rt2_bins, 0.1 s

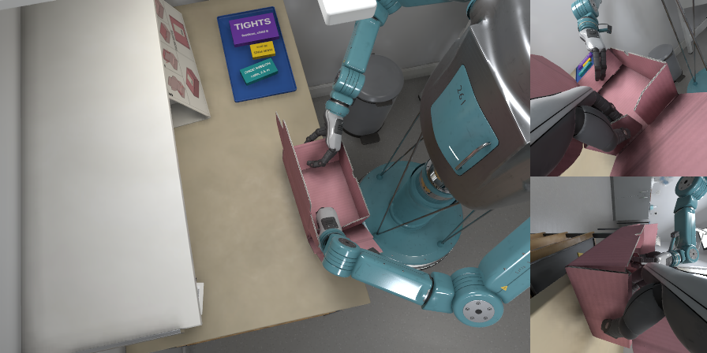R 441 -95 48, 71 7 -70, -5 100 4, 42, tips 14 19 124, 21 74 125, 4 76 125. L 453 125 39, 1 -1 -100, 3 100 -1, 0, tips 18 -41 123, 21 -52 125, 4 -52 123. Base. Camera 641 353 1135, -5 -35 -94, -98 21 -2

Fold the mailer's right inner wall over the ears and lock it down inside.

0 128 128 128 128 128 128 190 128 129 128 128 128 128 128 128 128 128 128 128 128 128 128 255 128 128 128 128 128 128 128 128 128 128 128 128
